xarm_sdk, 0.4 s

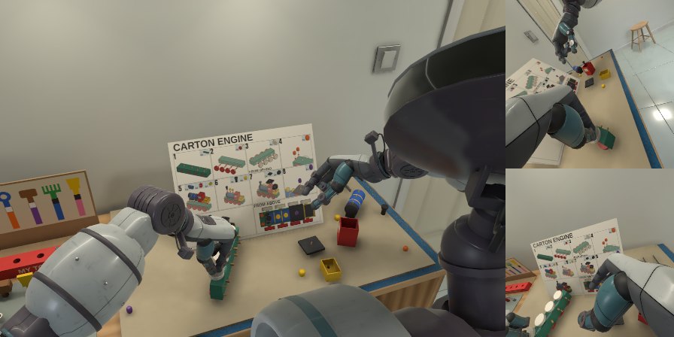R 624 -84 209, -3 75 -66, 97 -14 -21, 34, tips 22 20 154, 21 95 155, 9 55 92. L 567 183 109, 2 0 -100, -35 94 -1, 0, tips 21 -48 153, 25 -62 154, 9 -54 84. Base. Camera -66 326 822, 78 -28 -56, -33 -94 2
right.set_servo_cartesian([623.6, -83.8, 208.7, -162.0, -46.1, 68.3])
right.set_gripper_position(242)
right.move_thumb(21.8, 20.4, 153.6)
right.move_index(21.4, 94.9, 155.1)
right.move_middle(8.9, 54.5, 92.2)
left.set_servo_cartesian([566.5, 182.7, 108.6, -179.6, 1.0, -159.5])
left.set_gripper_position(0)
left.move_thumb(20.6, -48.4, 153.5)
left.move_index(25.3, -62.5, 154.4)
left.move_middle(8.9, -54.5, 84.3)
base.move(0.0, 0.0, 0.0)

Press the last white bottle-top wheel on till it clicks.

right.set_servo_cartesian([626.6, -83.2, 207.6, -161.9, -46.0, 68.2])
right.move_thumb(22.0, 21.1, 153.7)
right.move_index(21.4, 94.7, 155.1)
right.move_middle(8.9, 54.5, 92.3)
left.set_servo_cartesian([567.8, 184.0, 94.2, -179.6, 0.8, -159.6])
left.move_thumb(23.6, -74.1, 144.1)
left.move_index(29.5, -41.3, 145.0)
left.move_middle(8.9, -54.4, 82.7)
